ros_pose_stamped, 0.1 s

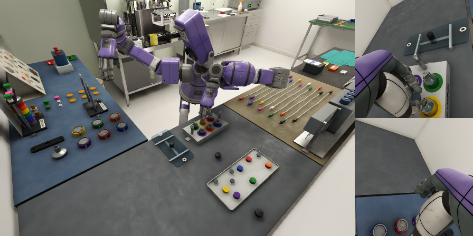R 402 -418 307, 0 0 -100, 100 0 0, 96, tips 15 -12 123, 21 106 124, 4 106 125, -13 107 122. L 412 7 90, 0 0 -100, -95 30 0, 10, tips 14 -35 123, 24 -60 125, 6 -59 125, -10 -43 56. Base. Camera 1146 -97 672, -77 -3 -64, -5 100 1
right_pose: {position: {x: 0.4021, y: -0.4179, z: 0.3070}, orientation: {x: -0.707, y: -0.707, z: 0.000, w: 0.000}}
right_gripper: {position: 0.0960}
right_thumb: {thumb_x: 0.0149, thumb_y: -0.0120, thumb_z: 0.1231}
right_index: {index_x: 0.0211, index_y: 0.1056, index_z: 0.1242}
right_middle: {middle_x: 0.0039, middle_y: 0.1063, middle_z: 0.1253}
right_ring: {ring_x: -0.0126, ring_y: 0.1067, ring_z: 0.1216}
left_pose: {position: {x: 0.4125, y: 0.0067, z: 0.0898}, orientation: {x: 0.592, y: -0.806, z: -0.001, w: 0.001}}
left_gripper: {position: 0.0098}
left_thumb: {thumb_x: 0.0143, thumb_y: -0.0347, thumb_z: 0.1233}
left_index: {index_x: 0.0238, index_y: -0.0595, index_z: 0.1247}
left_middle: {middle_x: 0.0057, middle_y: -0.0594, middle_z: 0.1249}
left_ring: {ring_x: -0.0102, ring_y: -0.0433, ring_z: 0.0559}
base: {forward: 0.0000, left: 0.0000, turn_left: 0.000}

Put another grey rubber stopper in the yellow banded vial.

right_pose: {position: {x: 0.4022, y: -0.4179, z: 0.3070}, orientation: {x: -0.707, y: -0.707, z: 0.000, w: 0.000}}
left_pose: {position: {x: 0.4124, y: 0.0068, z: 0.0882}, orientation: {x: 0.595, y: -0.804, z: -0.001, w: 0.001}}
left_gripper: {position: 0.0000}
left_thumb: {thumb_x: 0.0154, thumb_y: -0.0472, thumb_z: 0.1193}
left_index: {index_x: 0.0218, index_y: -0.0530, index_z: 0.1222}
left_middle: {middle_x: 0.0057, middle_y: -0.0539, middle_z: 0.1224}
left_ring: {ring_x: -0.0102, ring_y: -0.0435, ring_z: 0.0560}
base: {forward: 0.0001, left: 0.0000, turn_left: 0.000}
